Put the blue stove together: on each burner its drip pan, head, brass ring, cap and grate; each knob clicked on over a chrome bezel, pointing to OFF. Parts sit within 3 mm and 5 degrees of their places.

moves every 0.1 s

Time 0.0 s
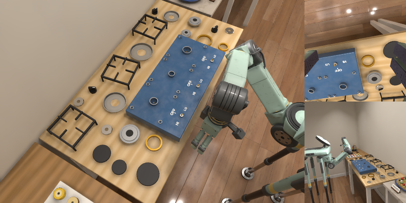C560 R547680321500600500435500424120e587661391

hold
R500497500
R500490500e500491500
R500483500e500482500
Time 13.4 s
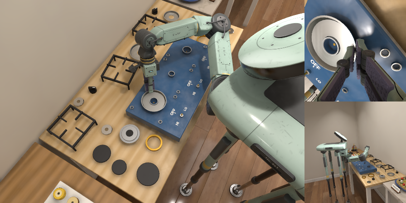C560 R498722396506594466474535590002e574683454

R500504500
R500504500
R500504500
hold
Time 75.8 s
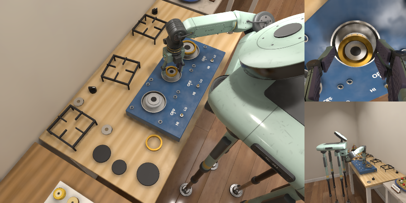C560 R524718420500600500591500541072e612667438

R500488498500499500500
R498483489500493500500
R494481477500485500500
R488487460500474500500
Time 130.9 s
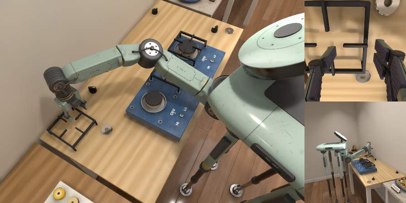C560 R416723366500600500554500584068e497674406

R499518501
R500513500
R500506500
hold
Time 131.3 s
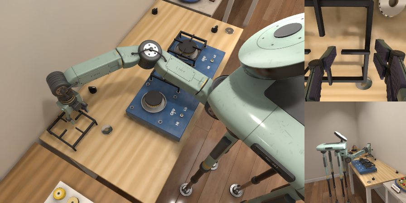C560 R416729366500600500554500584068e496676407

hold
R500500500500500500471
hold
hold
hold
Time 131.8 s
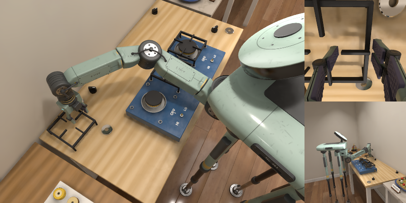C560 R416729366500600500554500584056e496676407

hold
hold
hold
hold
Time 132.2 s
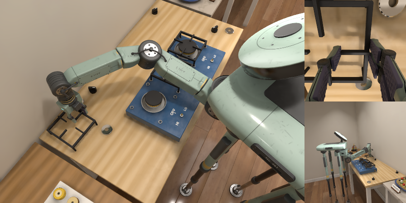C560 R416729366500600500554500584050e496676407

R500499500
R500494500
R501487500
R503473500500498501500
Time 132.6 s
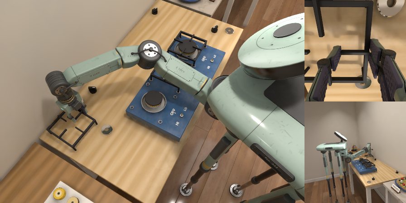C560 R416727366501600501554499584049e496675406

R507459502499496501500
R520456506499488501500
R533460510499480501500
R543463513499474500500
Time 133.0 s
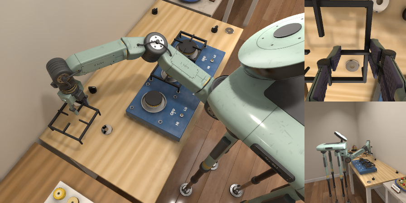C560 R425711368499600501537500593049e503667411

R549465514499470499500
R551468514499468499500
R553470516499467500500
R553474516499467500500
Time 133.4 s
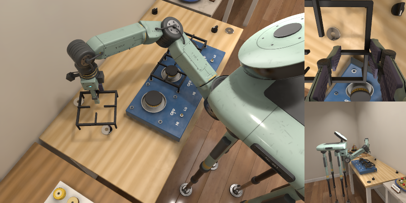C560 R446697375499600500490499599049e518661424

R555477516499466499500
R556485517499466499500e532511530
R557492517499465499500e530519530
R558498518499464498500e535518529
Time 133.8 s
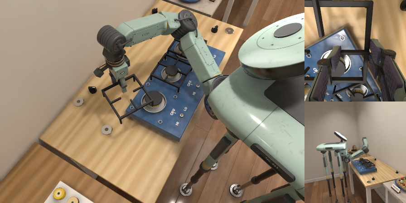C560 R471690382498600500440499580049e534665438

R554504516499468498500e541509523
R541517512500476498500e541503517
R528530508500484498500e530511515
R513536503499492498500e513518512
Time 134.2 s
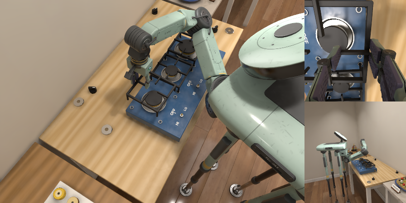C560 R489698388499600501414498551049e550669446

R504534501
R501523500499499499500
R501512500
hold
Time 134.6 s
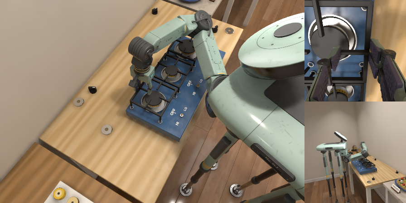C560 R490709388499600500413499549049e551675449

hold
R500498500
R500499500499500498500
hold
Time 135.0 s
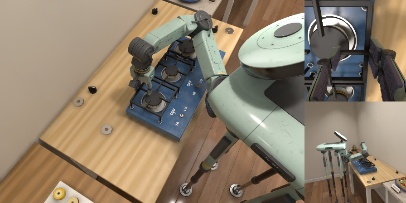C560 R490710388500600500413500549049e551675449

hold
hold
R501500499
R501502499500500499500
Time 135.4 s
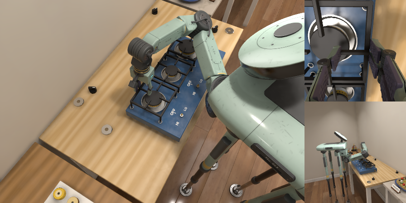C560 R490710388500600500413500549049e551676449

R501504499
R500503499500500499500
R500502500
R500502500
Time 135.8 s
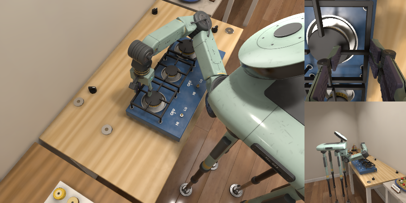C560 R490712388500600500413500549049e551676449

R500503500
R500503500
R501501500500500499500
R501499500
hold
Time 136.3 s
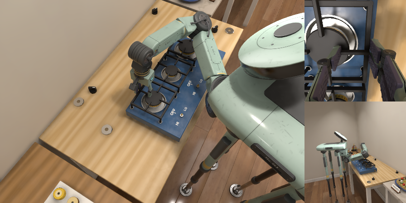C560 R491714388500600500413500549049e551677450

hold
R500500500500500500518
hold
hold
hold
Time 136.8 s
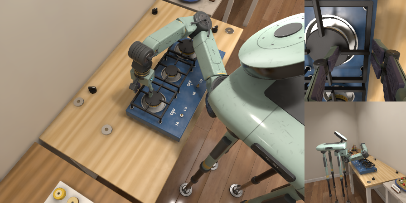C560 R490714388500600500413500549061e551677450

hold
hold
hold
hold
R500495500
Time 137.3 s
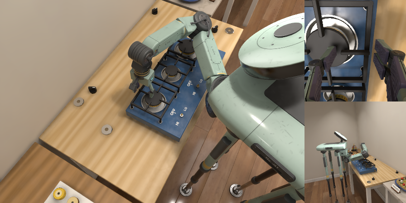C560 R491714388501600500413500549068e551677450

R499489500500499500500
R493482500501496500500
R484479500501491500500
R468485500501482500500e479484487
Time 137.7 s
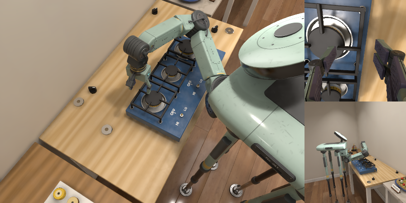C560 R485706388500600501408500540068e548674448

R453493502502474499500e469488484
R445501503502469500500e458502483
R442508502502468500500e457509483
R443516502502469501500e465502482
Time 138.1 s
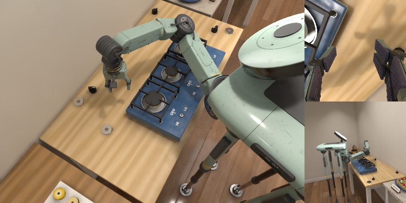C560 R461707388501600504400501494068e531673440

R445521502502469501500e468504482
R445523502502469502500
R444526502502469502500
R445526502502469502500
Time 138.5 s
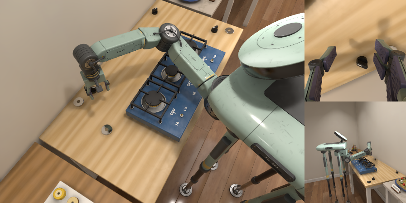C560 R437717389498600506413501450068e516677431

R446525502502469502500
R448526502502471503500
R453526501501474503500
R462525501501479502500
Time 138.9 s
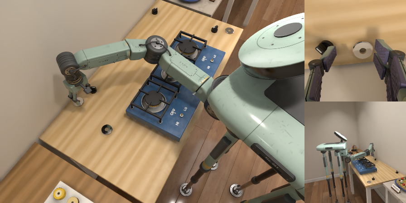C560 R416728390494600505441500419068e503684421

R473523501501485502500
R484517501501491502500
R493511500500496502500
R498505500
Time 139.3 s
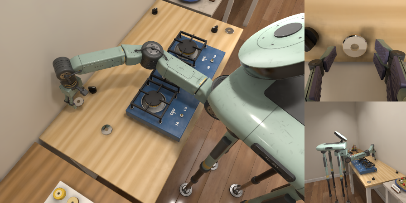C560 R410734390492600505451500413068e499688417

hold
R500500500500500500500
hold
R500502500
R499507501
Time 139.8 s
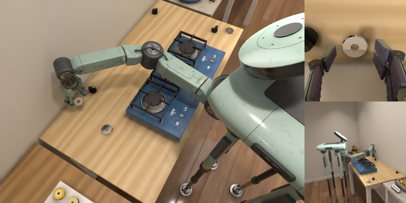C560 R410735390491600505451500413068e499689417

R498512502501500500500
R498513502
R499510500
R499505500500500501500
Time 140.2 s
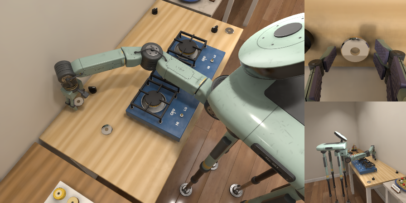C560 R409740391491599506451501413068e499691417

hold
hold
hold
R500500500500500500478
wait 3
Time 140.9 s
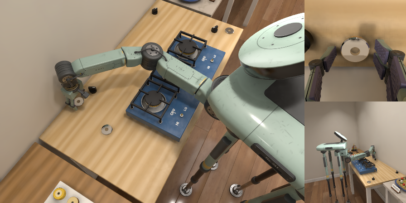C560 R409740391491599506451500413065e499691418

hold
hold
hold
hold
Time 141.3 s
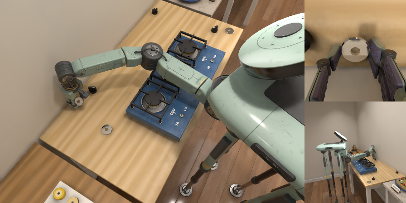C560 R409740391491599506451500413050e499691418

hold
R500500500500500500494
R500494500
R500484500
R500476499
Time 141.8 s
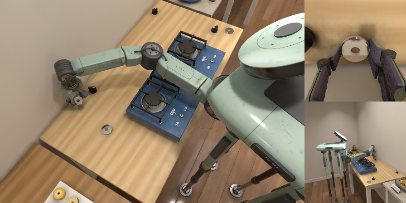C560 R409737391491599505451500413050e499689417

R500474499
R500480500
R500490501
R500498501
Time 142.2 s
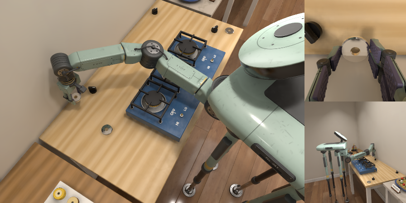C560 R409728391491599505451500413050e499685415

hold
hold
B496498500
B485493500
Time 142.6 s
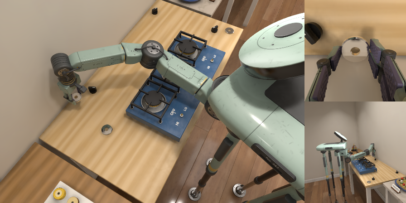C560 R410729390491599505451500413050e499685415

B471487500
B461483500
B460483500
B468487500
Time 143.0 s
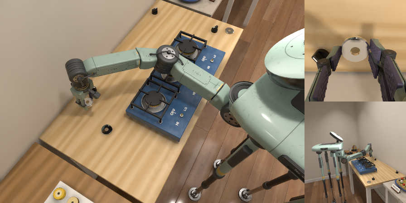C560 R426728382490599506451500413050e514685408

B482492500
hold
hold
hold
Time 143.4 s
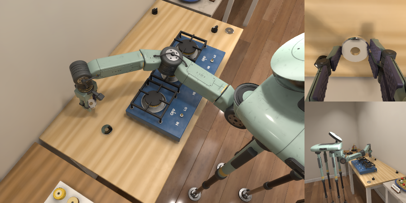C560 R428729382491599505451500413050e518685406

hold
hold
hold
hold
hold
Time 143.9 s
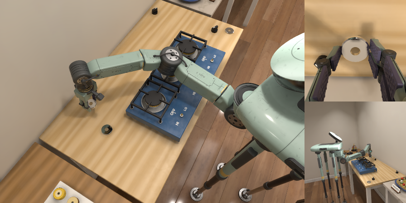C560 R428729382491599506451500413050e518685406

R501495500
R503490499500502500500
R512482498500508500500
R523476496500516500500
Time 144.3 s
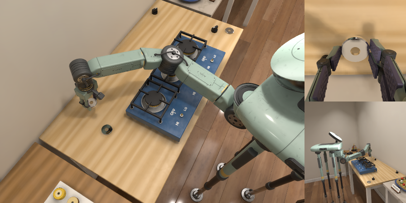C560 R431724381491599506446500416050e519683407

R535473494500524500500
R545472493500531499500
R551472492499534499500
R552473491499535499500
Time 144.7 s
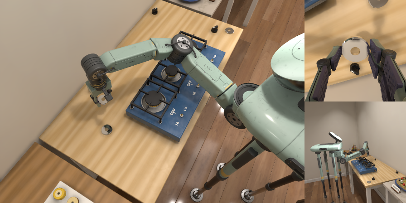C560 R449712378493599510416500446050e529675415

R554476491499537499500
R555481490499537499500
R557489490499539499500
R557496491499539498500
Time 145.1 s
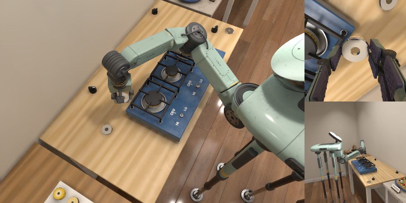C560 R473704374498599511400498499050e542666422

R559499490499540498500
R559499489499540499500
R558500489499540499500e531494513
R558501490499539498500e529500514
